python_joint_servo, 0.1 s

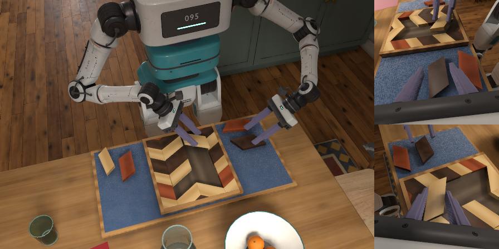R joints -4 34 -33 136 -148 71 -6, 329 -52 74, 34 54 -77, 83 -56 -3, 43. L joints 22 56 -42 100 -75 64 -78, 383 157 68, -5 -76 -65, -100 6 0, 65. Torso joints 380. Base. Camera 1094 -352 1105, -62 22 -76, 34 94 -1
right.servo_j([-0.071, 0.589, -0.582, 2.367, -2.579, 1.236, -0.096])
right.gripper.move(0.043)
left.servo_j([0.390, 0.979, -0.733, 1.742, -1.309, 1.121, -1.358])
left.gripper.move(0.065)
torso.move(0.380)
base.move(0.000, 0.000, 0.000)

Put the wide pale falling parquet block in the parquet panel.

right.servo_j([-0.070, 0.594, -0.580, 2.360, -2.566, 1.229, -0.103])
right.gripper.move(0.033)
left.servo_j([0.389, 0.972, -0.735, 1.736, -1.309, 1.119, -1.363])
